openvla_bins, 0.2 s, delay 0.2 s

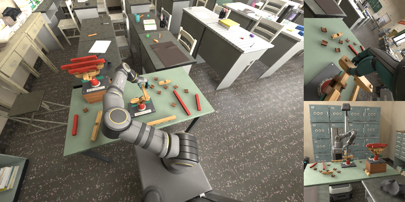R -57 -91 755, 0 59 80, 93 -29 21, 15, tips 14 26 106, 18 54 106, 3 53 106. Base. Head -17 55. Camera 766, 0 -58 -82

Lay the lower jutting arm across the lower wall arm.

126 131 131 128 128 128 0 128 128 128 128 128 128 128 128 128 128 128 128 128 128
